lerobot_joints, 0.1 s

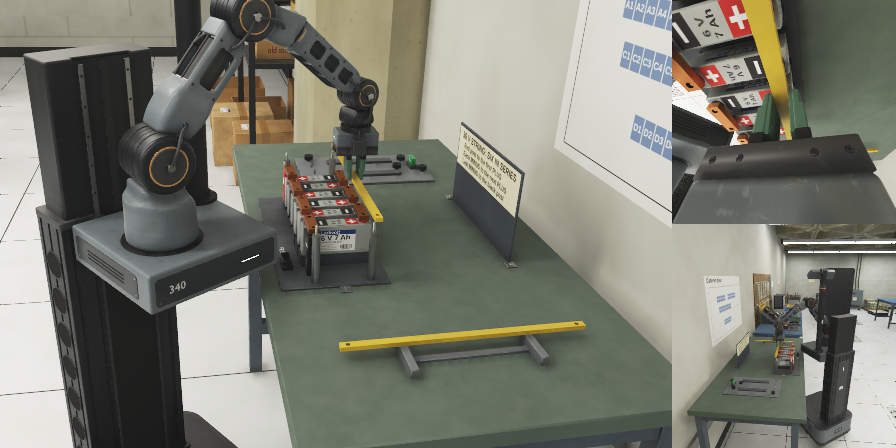R joints -81 30 99 -1 51 -64, 134 466 162, 1 -1 -100, 56 83 0, 15. Torso joints 579. Base. Camera 1154 -657 739, -62 66 -42, 71 70 4
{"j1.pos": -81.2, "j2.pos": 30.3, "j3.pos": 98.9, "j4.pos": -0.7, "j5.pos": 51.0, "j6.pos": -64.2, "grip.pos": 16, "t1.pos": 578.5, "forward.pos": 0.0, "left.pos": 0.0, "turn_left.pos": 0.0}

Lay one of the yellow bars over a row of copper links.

{"j1.pos": -81.7, "j2.pos": 30.8, "j3.pos": 99.7, "j4.pos": -0.8, "j5.pos": 49.8, "j6.pos": -63.6, "grip.pos": 0, "t1.pos": 578.6, "forward.pos": 0.0, "left.pos": 0.0, "turn_left.pos": 0.0}
